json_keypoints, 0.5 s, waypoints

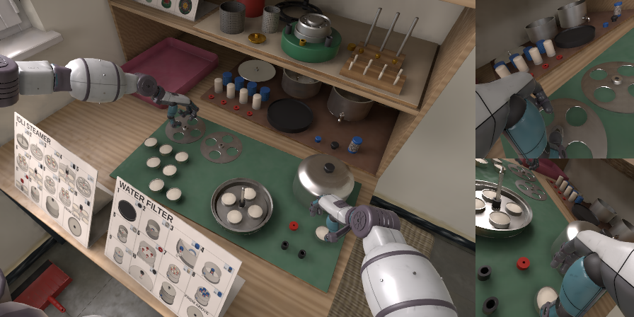R 720 -309 85, -1 1 -100, 67 74 0, 70, tips 21 13 154, 34 102 155, 9 103 154. L 833 387 47, -7 -23 -97, -96 28 0, 22, tips 24 -29 133, 25 -88 135, 8 -54 92. Base. Camera 201 -303 926, 53 34 -77, 58 -82 3
{"right": {"points": [720.6, -310.5, 204.6, 689.4, -342.7, 84.5, 749.8, -276.3, 84.6], "thumb": [20.9, 12.7, 153.6], "index": [33.7, 102.5, 155.0], "middle": [8.8, 103.0, 154.3]}, "left": {"points": [840.5, 414.5, 163.7, 812.5, 393.0, 47.1, 852.8, 381.4, 47.1], "thumb": [24.1, -28.7, 133.0], "index": [25.1, -87.6, 134.7], "middle": [8.2, -54.5, 92.5]}, "base": [0.0, 0.0, 0.000]}

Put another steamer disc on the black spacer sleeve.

{"right": {"points": [724.8, -324.1, 196.2, 693.4, -356.9, 76.3, 754.2, -290.4, 76.1], "thumb": [21.1, 12.3, 153.6], "index": [33.7, 102.7, 155.0], "middle": [8.8, 103.2, 154.4]}, "left": {"points": [840.7, 414.6, 163.4, 812.4, 393.2, 46.9, 853.1, 381.5, 46.8], "thumb": [24.4, -28.3, 133.0], "index": [25.3, -87.5, 134.6], "middle": [8.4, -54.5, 93.3]}, "base": [0.1, 0.1, 0.000]}
